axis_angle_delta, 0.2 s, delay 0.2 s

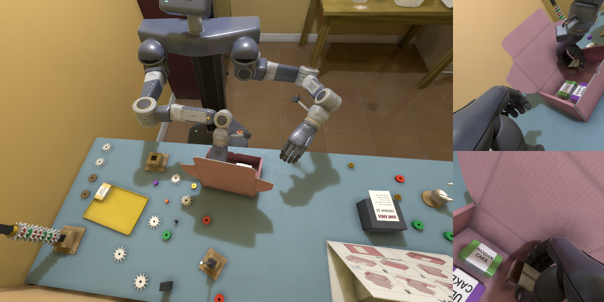R 532 122 826, 10 -2 -99, 98 -18 10, 39, tips 15 18 124, 21 72 125, 4 73 125, -12 73 121, -27 70 109. L 478 390 913, 25 -19 -95, -75 59 -31, 62, tips 15 -8 124, 21 -85 126, 4 -85 125, -13 -85 122, -28 -88 109. Base. Camera 885 208 1641, -49 -8 -87, -6 100 -6

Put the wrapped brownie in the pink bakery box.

right position: 0.1 0.0 -3.9; rotation: 0.51 -0.82 0.26 0.3; gripper: 2.4; thumb: 0.0 0.6 0.0; index: 0.0 -0.3 0.0; middle: 0.0 -0.1 0.0; ring: 0.0 -0.1 0.0; little: 0.0 0.0 0.0
left position: 0.0 0.0 -0.1; gripper: 6.2; thumb: 0.0 0.0 0.0; index: 0.0 0.0 0.0; middle: 0.0 0.0 0.0; ring: 0.0 0.0 0.0; little: 0.0 0.0 0.0
base: 0.0 0.0 0.0
